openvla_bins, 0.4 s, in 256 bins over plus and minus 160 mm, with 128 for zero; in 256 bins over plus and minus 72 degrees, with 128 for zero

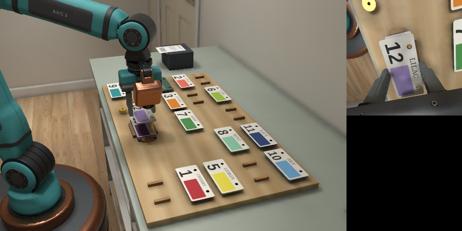R -90 -17 1008, 1 87 49, 95 -15 26, 54. Camera 565, 0 -87 -49

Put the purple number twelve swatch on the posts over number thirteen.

128 149 139 128 128 128 102
